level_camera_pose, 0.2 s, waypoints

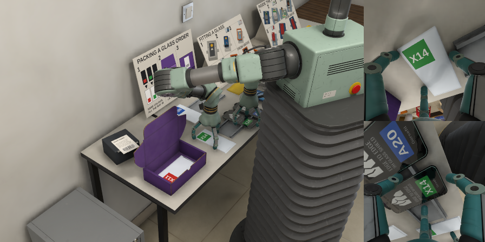R 305 1111 1507, 0 100 0, -14 0 -99, 99, tips 0 -58 146, 50 29 146, -50 29 147. L 119 1120 1381, -1 100 -1, 62 1 78, 113, tips 0 64 147, 56 -33 146, -55 -33 146. Base. Camera 1134, 0 60 80, 100 0 0
R576778627500600500486500401099t500500500i500500500m500500500 L530780595499600499562501578113t500500500i500500500m500500500 B500500500

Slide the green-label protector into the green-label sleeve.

R576778627500600500486500401094t500506500i496498500m504498500 L530781595500600500562500578106t500492500i496503500m504503500
